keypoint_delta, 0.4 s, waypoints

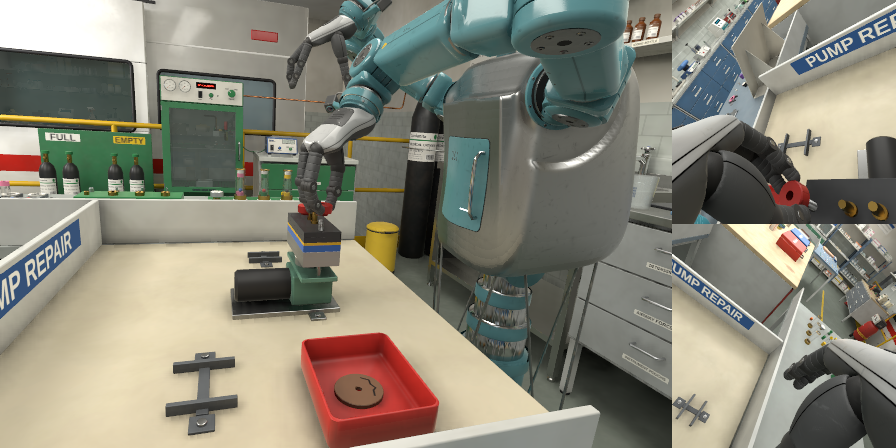R -36 -84 869, 0 100 0, -99 0 -12, 96, tips 15 -12 123, 21 106 124, 4 106 125. L -13 108 559, -1 100 0, 57 0 82, 20, tips 15 -28 124, 23 -62 125, 6 -64 125. Base. Camera 284, 2 24 97, 100 -6 0

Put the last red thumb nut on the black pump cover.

R500500500 L499503501492501488509501512t500488497i499505498m500506498 B500500500
